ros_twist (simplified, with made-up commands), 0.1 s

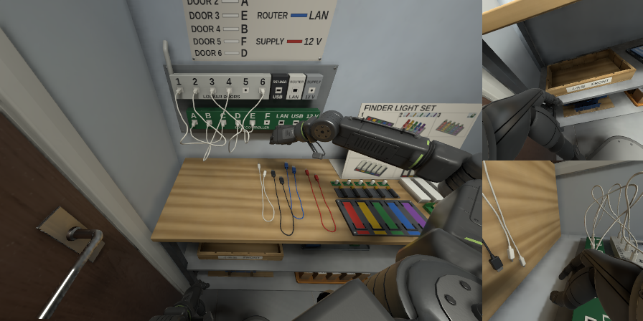R 546 -375 977, 64 -29 -71, 41 91 0, 12, tips 13 22 105, 13 57 105, 5 36 62, -8 33 56, -18 33 50. L 265 16 661, -23 -32 -92, -97 13 20, 81, tips 13 10 103, 18 -89 104, 3 -90 105, -11 -90 102, -24 -88 86. Base. Head -24 40. Camera 129 -37 1326, 70 -31 -64, -41 -91 0

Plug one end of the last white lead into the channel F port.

right_twist: {linear: {x: 0.029, y: -0.002, z: -0.216}, angular: {x: 0.00, y: 0.00, z: 0.00}}
right_gripper: {position: 0.012}
right_thumb: {thumb_x: 0.000, thumb_y: 0.000, thumb_z: 0.000}
right_index: {index_x: 0.000, index_y: 0.000, index_z: 0.000}
right_middle: {middle_x: 0.000, middle_y: 0.000, middle_z: 0.000}
right_ring: {ring_x: 0.000, ring_y: 0.000, ring_z: 0.000}
right_little: {little_x: 0.000, little_y: 0.000, little_z: 0.000}
left_twist: {linear: {x: 0.000, y: 0.000, z: 0.000}, angular: {x: 0.00, y: 0.00, z: 0.00}}
left_gripper: {position: 0.081}
left_thumb: {thumb_x: 0.000, thumb_y: 0.000, thumb_z: 0.000}
left_index: {index_x: 0.000, index_y: 0.000, index_z: 0.000}
left_middle: {middle_x: 0.000, middle_y: 0.000, middle_z: 0.000}
left_ring: {ring_x: 0.000, ring_y: 0.000, ring_z: 0.000}
left_little: {little_x: 0.000, little_y: 0.000, little_z: 0.000}
cmd_vel: {linear: {x: 0.000, y: 0.000}, angular: {z: 0.00}}
head: {pan: 0.00, tilt: 0.00}
